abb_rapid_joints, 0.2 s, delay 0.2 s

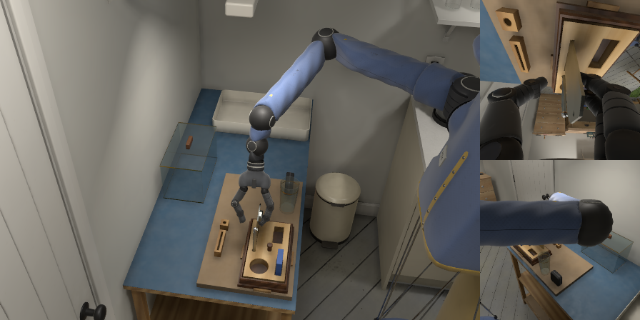R joints 89 41 -105 107 -49 8 -27, 714 -40 153, -4 50 -87, -100 -7 1, 46, tips 0 -35 176, 15 34 178, -15 34 178. Torso joints 816. Base. Camera 577 1145 1463, 12 -75 -66, -99 -17 2
MoveAbsJ [88.6,40.7,-104.6,107.4,-49.3,8.4,-27.2], vmax, fine, tool0;
g_MoveTo 45.9;
Set_thumb [0.0,-34.9,176.5];
Set_index [15.2,33.5,177.8];
Set_middle [-15.2,33.6,177.9];
Set_torso [815.5];
Set_base [0.0,0.0,0.0];

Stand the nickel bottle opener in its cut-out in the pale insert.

MoveAbsJ [88.6,40.4,-104.5,106.6,-49.5,8.8,-27.5], vmax, fine, tool0;
g_MoveTo 46.0;
Set_thumb [0.0,-35.4,176.3];
Set_index [15.2,32.9,177.7];
Set_middle [-15.2,33.1,177.8];
